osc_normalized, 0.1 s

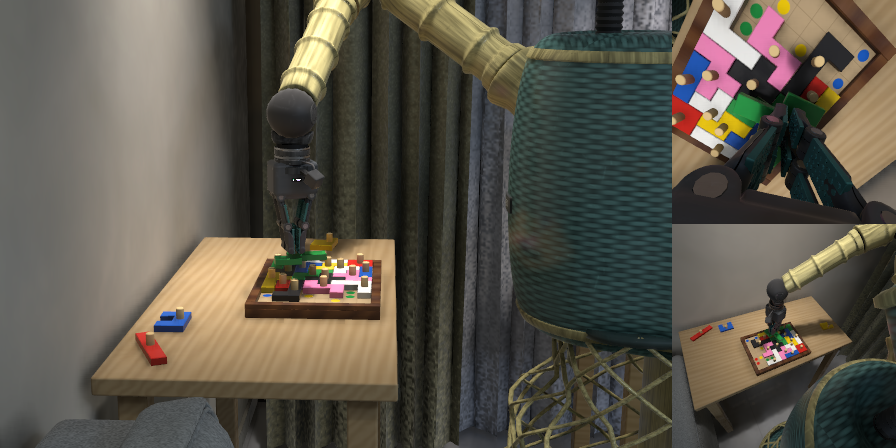R 575 -57 93, 0 0 -100, 93 36 0, 6. Camera 407 1597 502, 5 -97 -22, -100 -5 0

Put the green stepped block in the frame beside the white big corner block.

[-0.088, 0.086, 0.000, 0.005, -0.003, 0.275, 1.00]
